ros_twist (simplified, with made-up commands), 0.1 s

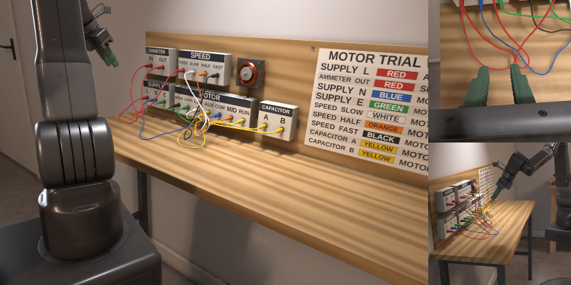R 293 529 1074, 55 18 -82, 31 -95 0, 26. Base. Camera -32 -545 1187, 55 76 -34, 82 -57 5

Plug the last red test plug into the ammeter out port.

finished: true
